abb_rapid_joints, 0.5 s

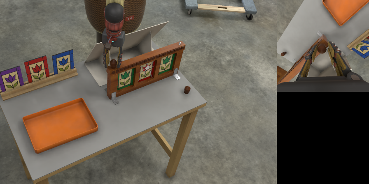R joints 29 30 30 68 1 51 -169, 632 -330 240, 1 1 -100, -66 -75 -1, 42. Torso joints 393. Base. Camera 1642 -869 1354, -54 38 -75, 48 87 9
MoveAbsJ [29.1,30.1,30.1,67.8,1.1,51.4,-168.8], vmax, fine, tool0;
g_MoveTo 42.1;
Set_torso [393.1];
Set_base [0.0,0.0,0.0];

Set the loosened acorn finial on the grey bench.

MoveAbsJ [29.2,30.0,30.0,68.2,1.4,50.9,-131.4], vmax, fine, tool0;
Set_base [0.1,0.1,0.0];
